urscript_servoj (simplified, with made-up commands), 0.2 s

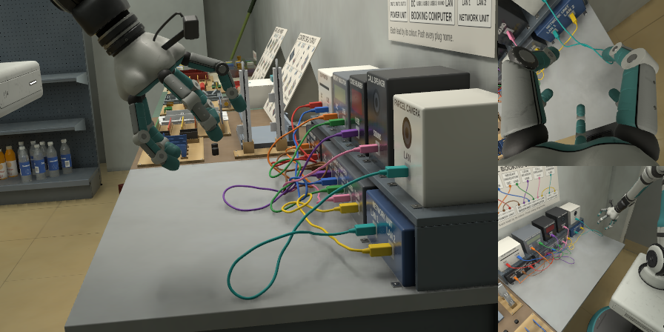R joints 49 26 112 56 32 83, 519 -367 214, 56 2 -83, -83 -3 -56, 108, tips 0 -63 147, 59 -19 147, 37 50 147, -37 50 147, -59 -19 147. Torso joints 710. Base. Camera 557 -1286 379, 3 97 -23, 100 -4 -7
servoj([0.8637, 0.4523, 1.9550, 0.9724, 0.5571, 1.4425])
rq_move(80)
set_thumb([0.000, -0.063, 0.147])
set_index([0.059, -0.019, 0.147])
set_middle([0.037, 0.050, 0.147])
set_ring([-0.037, 0.050, 0.147])
set_little([-0.059, -0.019, 0.147])
set_torso([0.710])
set_base([0.000, 0.000, 0.0000])

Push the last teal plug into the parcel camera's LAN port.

rq_move(47)
set_thumb([0.000, -0.073, 0.147])
set_index([0.070, -0.023, 0.147])
set_middle([0.044, 0.059, 0.147])
set_ring([-0.044, 0.060, 0.147])
set_little([-0.070, -0.022, 0.147])
set_base([0.000, 0.000, 0.0001])
